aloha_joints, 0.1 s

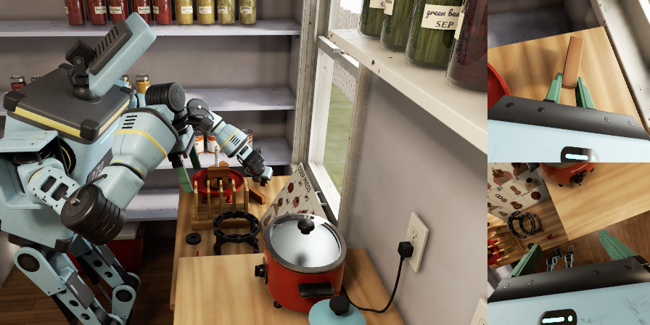R joints 115 47 -57 115 -86 116 -113, 443 -235 490, 26 0 -97, 0 -100 0, 110. L joints 97 34 -125 50 -119 57 114, 611 519 58, 21 60 -77, 95 -32 0, 25. Torso joints 454. Base. Camera 638 -1146 1004, -6 89 -46, 100 8 1
[1.692, 0.596, -2.182, 0.880, -2.069, 0.990, 1.991, 0.23, 2.008, 0.815, -1.003, 2.004, -1.505, 2.016, -1.976, 1.00, 0.454, 0.000, 0.000, 0.000]

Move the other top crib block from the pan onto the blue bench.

[1.632, 0.552, -2.166, 0.774, -2.064, 0.950, 1.968, 0.13, 2.009, 0.815, -1.002, 2.004, -1.504, 2.017, -1.975, 1.00, 0.454, 0.000, 0.000, 0.000]
